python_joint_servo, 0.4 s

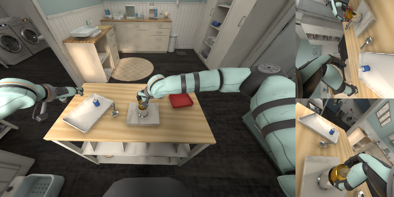R joints 98 41 -89 102 77 -58 72, 511 21 931, -1 -1 -100, 78 63 -1, 41, tips 14 13 104, 18 67 105, 3 66 105. L joints 19 82 -3 124 80 -67 3, 493 360 1002, 43 37 -82, -66 76 0, 59, tips 13 -3 105, 18 -75 105, 4 -75 105. Torso joints 230. Camera 153 0 1354, 68 -1 -73, -1 -100 0
right.servo_j([1.707, 0.722, -1.560, 1.785, 1.348, -1.009, 1.260])
right.gripper.move(0.041)
right.move_thumb(0.014, 0.013, 0.104)
right.move_index(0.018, 0.067, 0.105)
right.move_middle(0.003, 0.066, 0.105)
left.servo_j([0.336, 1.429, -0.057, 2.162, 1.405, -1.177, 0.052])
left.gripper.move(0.059)
left.move_thumb(0.013, -0.003, 0.105)
left.move_index(0.018, -0.075, 0.105)
left.move_middle(0.004, -0.075, 0.105)
torso.move(0.230)

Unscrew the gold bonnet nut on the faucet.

right.servo_j([1.536, 0.687, -1.329, 1.486, 2.113, -1.035, -0.251])
right.gripper.move(0.026)
right.move_thumb(0.013, 0.024, 0.103)
right.move_index(0.017, 0.056, 0.104)
right.move_middle(0.003, 0.062, 0.104)
left.servo_j([0.340, 1.429, -0.059, 2.163, 1.405, -1.181, 0.055])
left.move_thumb(0.013, -0.004, 0.105)
left.move_index(0.018, -0.074, 0.105)
